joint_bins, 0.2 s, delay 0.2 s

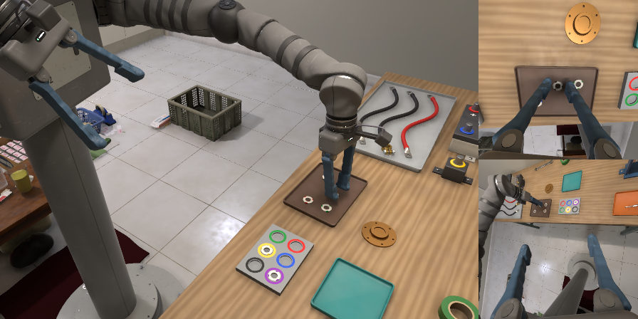R joints 78 58 -35 143 -126 119 45, 390 -178 333, 50 35 -79, 5 -93 -38, 124. L joints 88 6 -107 37 -102 84 -20, 732 102 34, 11 -6 -99, -44 -90 1, 30. Camera 754 -587 613, -29 74 -60, 94 35 -1

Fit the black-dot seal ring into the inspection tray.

128 128 128 128 128 128 128 255 125 126 128 124 128 126 127 63
